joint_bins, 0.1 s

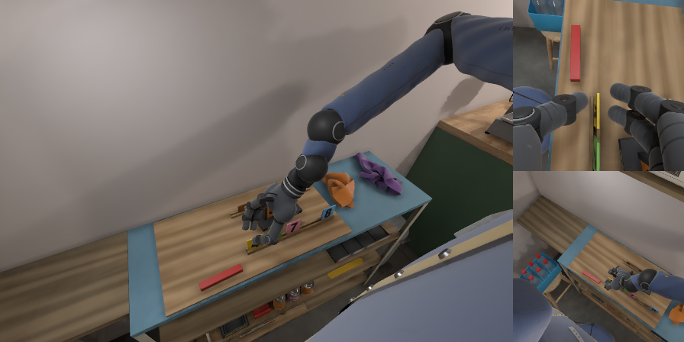R joints 85 36 -115 134 -36 -27 172, 480 57 120, 9 54 -83, 100 -4 8, 25, tips 0 -24 177, 15 23 178, -15 23 178. Torso joints 850. Camera 133 195 701, 68 -29 -68, -40 -91 -1

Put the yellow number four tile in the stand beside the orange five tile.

127 128 126 126 131 129 123 30 128 128 128 128 127 128 128 127 128 127
